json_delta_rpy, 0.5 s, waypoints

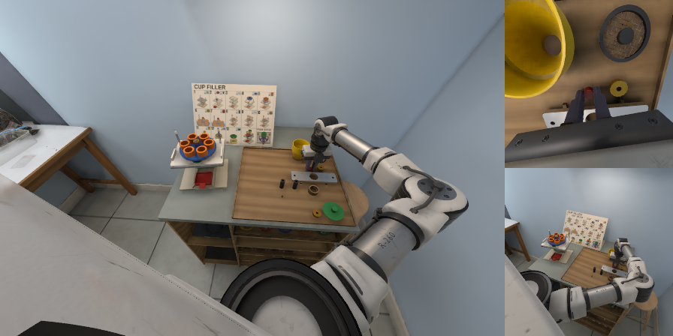R 828 5 826, 0 0 -100, 47 -88 0, 18. Base. Camera 242 33 1400, 61 28 -74, 41 -91 0

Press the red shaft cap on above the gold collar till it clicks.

{"arm": {"position": {"x": -4.0, "y": 7.8, "z": 20.4}, "grip": 0.09}}
